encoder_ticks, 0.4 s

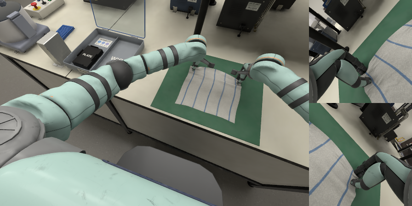R joints 54 42 -52 83 54 -77 78, 610 -200 876, 3 -1 -100, 100 -9 3, 13, tips 12 18 104, 18 44 106, 4 43 106. L joints 65 14 -51 61 47 -76 72, 628 10 876, 2 0 -100, -100 9 -2, 16, tips 13 -14 104, 18 -44 106, 4 -43 106. Torso joints 279. Base. Camera 104 23 1388, 44 19 -88, 33 -94 -3
2667,2527,1461,2996,2659,1171,2940,13,12,18,104,18,44,106,4,43,106,2784,2210,1465,2737,2582,1180,2867,16,13,-14,104,18,-44,106,4,-43,106,279,0,0,2048

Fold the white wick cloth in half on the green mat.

2665,2525,1459,2991,2658,1174,2938,0,14,33,101,16,32,101,4,38,103,2783,2210,1465,2730,2584,1185,2862,0,14,-34,100,16,-31,100,4,-36,103,278,0,0,2048
